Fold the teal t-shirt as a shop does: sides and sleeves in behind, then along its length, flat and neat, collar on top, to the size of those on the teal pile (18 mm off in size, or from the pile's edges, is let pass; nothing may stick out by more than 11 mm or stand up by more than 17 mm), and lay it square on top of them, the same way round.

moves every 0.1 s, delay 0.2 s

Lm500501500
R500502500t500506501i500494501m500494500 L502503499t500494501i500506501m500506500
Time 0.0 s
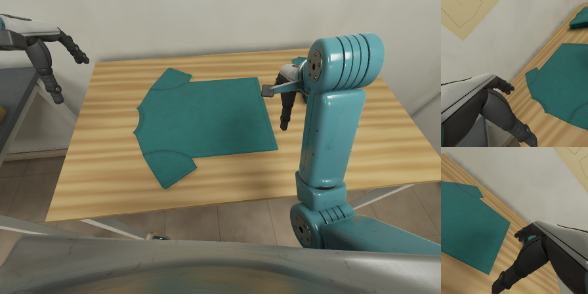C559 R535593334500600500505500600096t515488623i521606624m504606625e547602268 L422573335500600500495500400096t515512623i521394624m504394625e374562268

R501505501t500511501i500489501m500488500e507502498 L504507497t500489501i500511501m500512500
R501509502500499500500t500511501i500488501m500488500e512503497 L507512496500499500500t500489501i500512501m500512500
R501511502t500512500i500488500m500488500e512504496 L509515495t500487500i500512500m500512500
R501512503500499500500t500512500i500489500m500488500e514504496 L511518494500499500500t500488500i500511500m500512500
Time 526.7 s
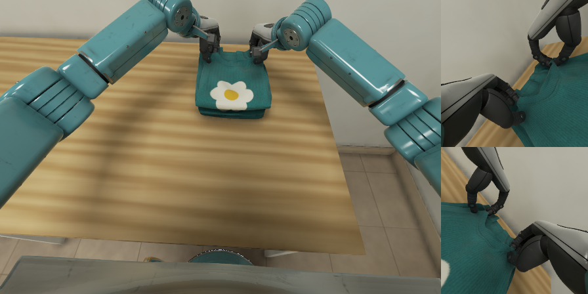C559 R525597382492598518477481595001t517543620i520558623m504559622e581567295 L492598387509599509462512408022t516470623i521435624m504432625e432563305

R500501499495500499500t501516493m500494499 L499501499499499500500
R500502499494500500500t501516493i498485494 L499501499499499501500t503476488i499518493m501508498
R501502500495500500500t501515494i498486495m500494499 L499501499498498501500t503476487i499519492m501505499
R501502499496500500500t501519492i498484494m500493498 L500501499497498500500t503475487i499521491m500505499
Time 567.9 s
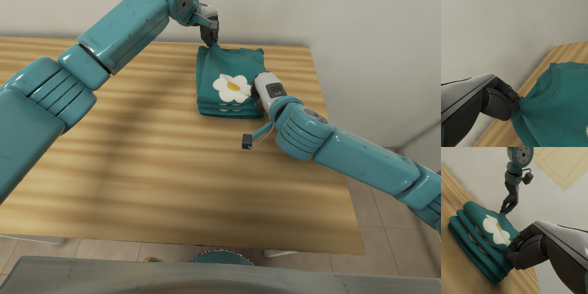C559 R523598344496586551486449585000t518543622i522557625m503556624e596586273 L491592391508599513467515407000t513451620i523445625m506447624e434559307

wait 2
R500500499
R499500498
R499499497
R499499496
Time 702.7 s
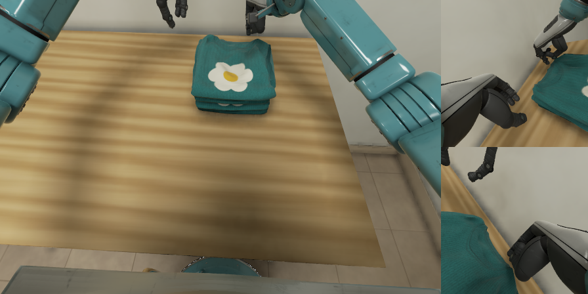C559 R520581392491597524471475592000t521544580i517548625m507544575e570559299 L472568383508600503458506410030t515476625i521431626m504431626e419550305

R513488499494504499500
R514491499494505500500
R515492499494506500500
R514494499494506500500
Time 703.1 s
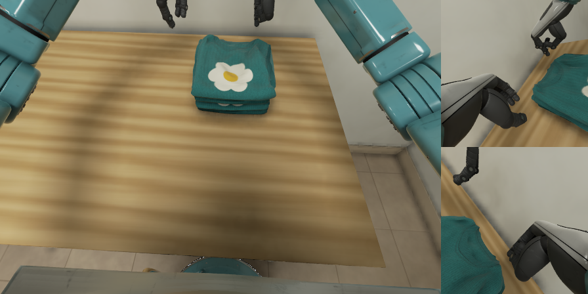C559 R525575391492599515476483596000t521544580i517548624m507544575e569553301 L472568383508600503458506410030t515476625i521431626m504431626e419550305

R512495499495505500500
R510497499495504500500
R509498500496503500500
R505499500
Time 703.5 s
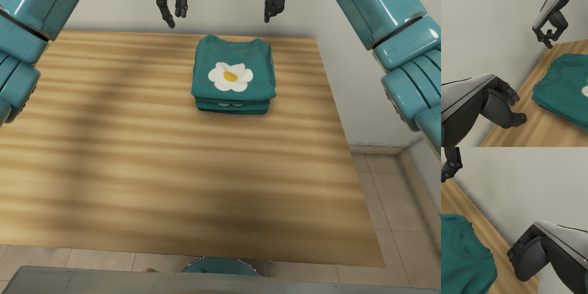C559 R531573391493599508484491598000t521544580i517548624m507544575e569549301 L472568383508600503458506410030t515476625i521431626m504431626e419550305

hold
hold
hold
R502501498501498500500
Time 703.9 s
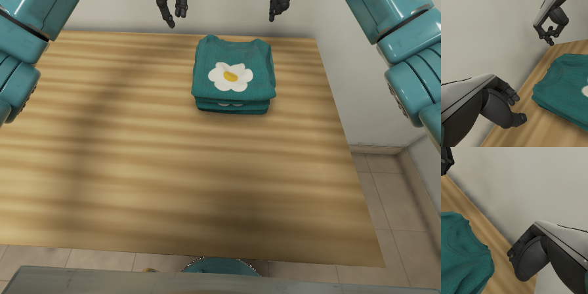C559 R533572390493600504487495599000t521544580i517548624m507544575e569547302 L472568383508600503458506410030t515476625i521431626m504431626e419550305

R505502496503496500500
R507503495504494500500
R507503494504493501500
R508503492505492501500
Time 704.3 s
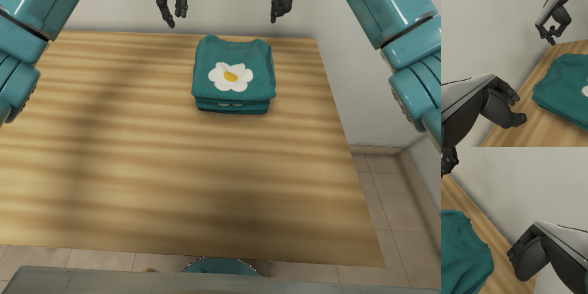C559 R534573389493600507483492598000t521544580i517548624m507544575e572549301 L472568383508600503458506410030t515476625i521431626m504431626e419550305

R510504491506491501500
R510505489506489501500
R509505489507488501500
R508506489507488501500
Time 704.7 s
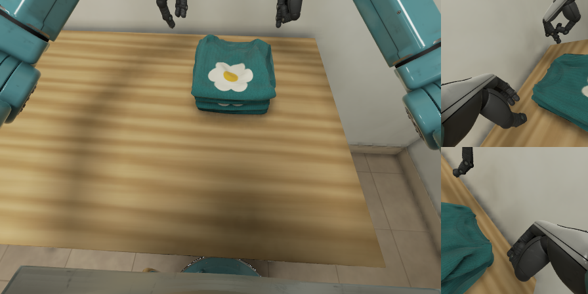C559 R538574386491599514471484594000t521544580i517548624m507544575e580556298 L472568383508600503458506410030t515476625i521431626m504431626e419550305

R506507488507487501500
R505507488508487502500
R503508489508487503500
R502509489507487504500e515511487
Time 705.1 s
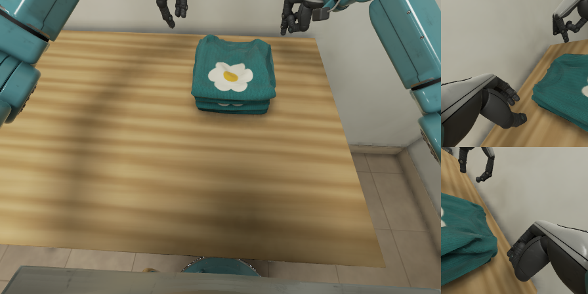C559 R541577381486596523454473585000t521544580i517548624m507544575e589562292 L472568383508600503458506410030t515476625i521431626m504431626e419550305

R501509488506487504500
R502508488506488504500
R501508489506488504500
R500508490506489504500
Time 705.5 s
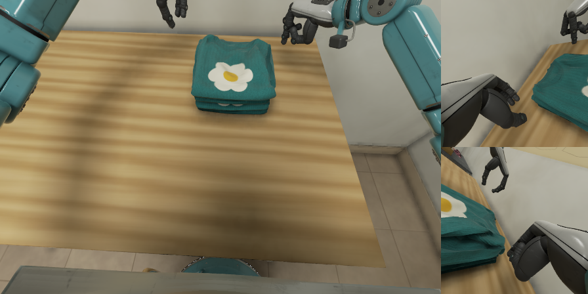C559 R541580377476593529441462571000t521544580i517548624m507544575e595568286 L472568383508600503458506410030t515476625i521431626m504431626e419550305

R500508491505490504500
R500507491504491503500
R500506492504492503500
R500505494504494502500
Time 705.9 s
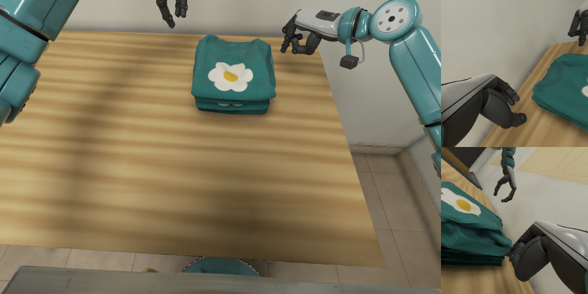C559 R541583373467589532434454559000t521544580i517548624m507544575e598573281 L472568383508600503458506410030t515476625i521431626m504431626e419550305

R500504496503495502500
R500502497
hold
hold
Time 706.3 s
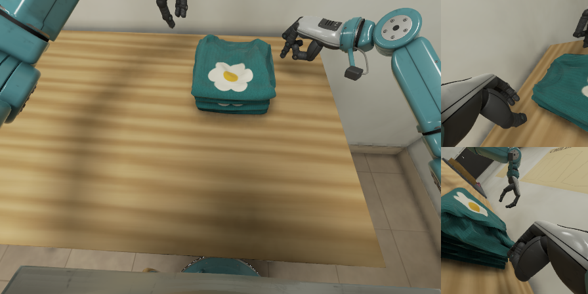C559 R541585370460585534430448549000t521544580i517548624m507544575e598576279 L472568383508600503458506410030t515476625i521431626m504431626e419550305

hold
R498499500
R497497499499500499500
R495495499499501499500
R495495498
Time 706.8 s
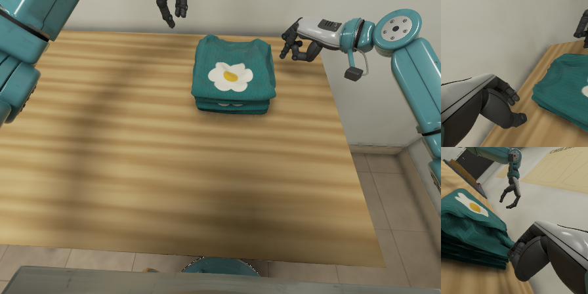C559 R540585370460585533430448549000t521544580i517548624m507544575e598576279 L472568383508600503458506410030t515476625i521431626m504431626e419550305

R493495498499501499500
R493494498498502499500
R491494498498502499500
R491495498499502499500
